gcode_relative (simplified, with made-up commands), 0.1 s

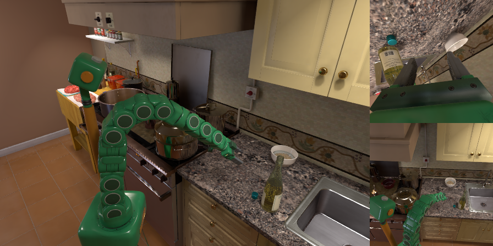R 685 206 192, 71 22 -67, 1 95 32, 68. Camera 441 -810 928, -4 88 -47, 100 4 -1

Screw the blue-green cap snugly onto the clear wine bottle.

G91 G1 X11.5 Y-13.3 Z-19.9 A-2.7 B3.2 C-3.1 S64.0
